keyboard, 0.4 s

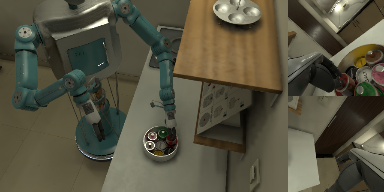R -212 927 584, 0 100 0, 47 0 -88, 96, tips 15 -12 123, 21 106 124, 4 106 125. L 121 1241 724, 8 95 -30, -16 31 93, 8, tips 15 -35 124, 21 -57 125, 4 -59 125. Base. Camera 1319, -1 78 63, 100 2 0

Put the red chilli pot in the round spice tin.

L> f17 s1 x8
